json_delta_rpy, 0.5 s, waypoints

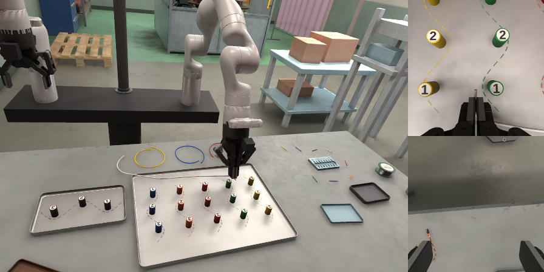R 501 -210 204, 0 0 -100, 0 100 0, 85. L 703 354 43, 35 2 -94, 7 -100 1, 1. Camera 1249 96 529, -81 23 -54, 19 97 12

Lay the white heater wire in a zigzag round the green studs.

{"left": {"position": {"x": 42.2, "y": -3.9, "z": 0.4}, "rotation": {"roll": 0.2, "pitch": -0.3, "yaw": 6.3}, "grip": 0.00}}
